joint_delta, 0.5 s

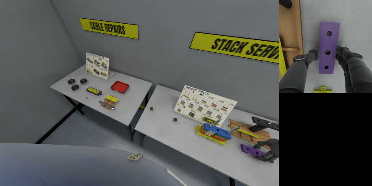R joints 84 68 -121 77 -56 6 -80, 653 -751 34, -4 0 -100, -100 -2 4, 50, tips 0 -30 186, 15 43 187, -15 43 187. Torso joints 900. Base. Camera 127 23 893, 59 29 -75, 43 -90 -1

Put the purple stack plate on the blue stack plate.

R498500499498500502499484t500588462i500462501m500461500 B500500500
